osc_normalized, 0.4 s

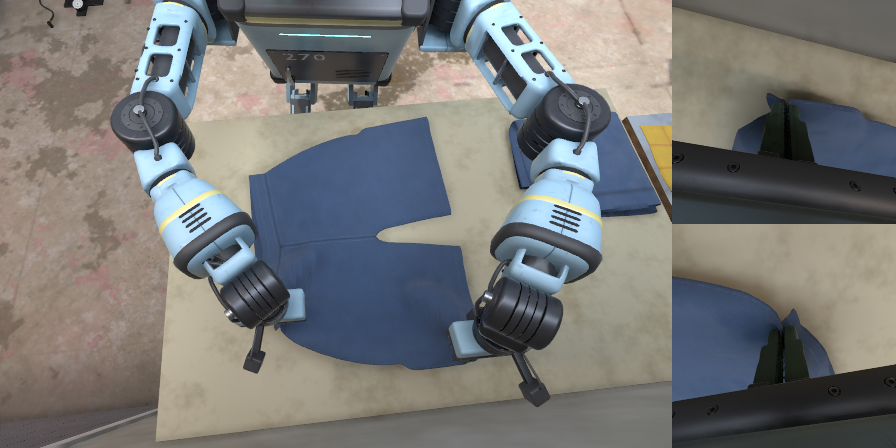R 665 -70 76, 7 2 -100, 12 -99 -1, 4. L 720 274 111, 25 3 -97, 13 -99 0, 3. Base. Camera 719 37 739, -35 -1 -94, -3 100 0

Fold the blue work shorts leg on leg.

[-0.169, -0.018, 0.241, 0.005, -0.086, 0.002, 0.95, -0.259, -0.035, 0.386, 0.013, -0.050, 0.000, 0.96, 0.000, 0.000, 0.000]
